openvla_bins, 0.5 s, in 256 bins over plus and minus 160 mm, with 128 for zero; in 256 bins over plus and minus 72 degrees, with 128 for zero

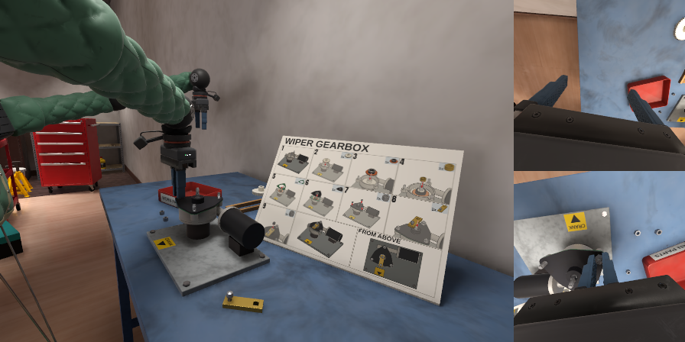R -205 56 660, -3 98 22, -66 -18 73, 12. L -261 -209 1169, -3 98 22, 44 21 -87, 110. Camera 1183, 3 -98 -22

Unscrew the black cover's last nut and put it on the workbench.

128 128 128 131 29 106 17 128 128 128 128 128 128 255
